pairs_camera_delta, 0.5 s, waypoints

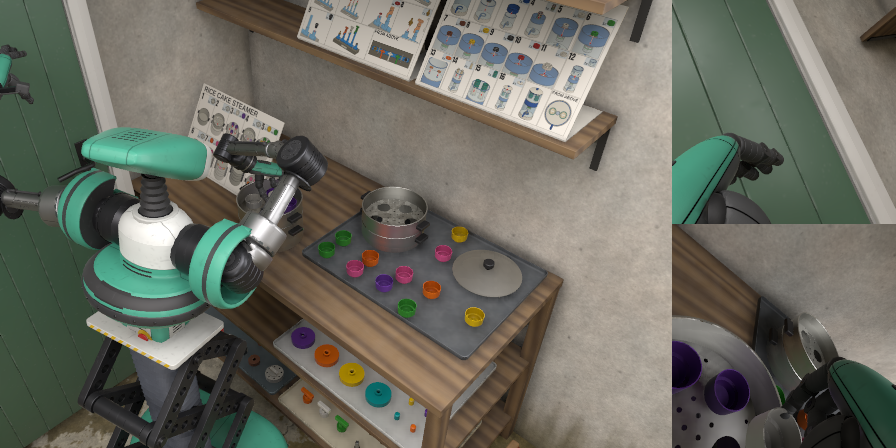R -176 -85 1809, 20 86 48, 89 -36 29, 28, tips 14 17 124, 15 74 125, 6 45 63, -10 43 55, -22 42 51. L -774 -366 1519, 9 0 100, 20 98 -1, 96, tips 15 12 123, 21 -106 124, 4 -106 125, -13 -107 122, -28 -104 102. Base. Camera 2052, 0 -78 -63

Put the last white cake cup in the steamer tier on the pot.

R: position x=+2 y=+16 z=+5 rotation rx=-0.1 ry=-0.3 rz=-0.3 grip=-15 thumb thumb_x=+1 thumb_y=+15 thumb_z=-2 index index_x=+2 index_y=-14 index_z=-3 middle middle_x=+0 middle_y=+0 middle_z=+0 ring ring_x=+0 ring_y=+0 ring_z=+0 little little_x=+0 little_y=+0 little_z=+0 | L: position x=+1 y=+0 z=-1 | base forward=+0 left=+0 turn_left=+0.0
